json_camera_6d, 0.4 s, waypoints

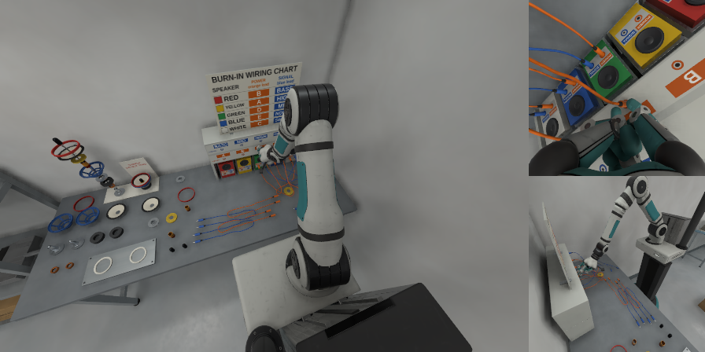R -8 -119 1025, -30 -7 95, -13 -99 -12, 40, tips 0 38 64, -16 13 79, 15 18 146, -14 17 146, 13 2 77. Base. Camera 918, 0 -61 -80
{"arm": {"position": [-0.008, -0.119, 1.025], "rotation": [-0.944, 0.154, -0.291, -0.125, -0.985, -0.117], "gripper": 0.040, "thumb": [0.000, 0.038, 0.064], "index": [-0.016, 0.013, 0.079], "middle": [0.015, 0.018, 0.146], "ring": [-0.014, 0.017, 0.146], "little": [0.013, 0.002, 0.077]}, "base": [0.000, 0.000, 0.000]}

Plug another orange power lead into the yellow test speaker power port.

{"arm": {"position": [-0.007, -0.119, 1.024], "rotation": [-0.944, 0.154, -0.291, -0.124, -0.985, -0.118], "gripper": 0.045, "thumb": [0.000, 0.034, 0.089], "index": [0.006, -0.002, 0.024], "middle": [0.018, 0.023, 0.146], "ring": [-0.017, 0.023, 0.147], "little": [-0.005, 0.005, 0.020]}, "base": [0.000, 0.000, 0.000]}
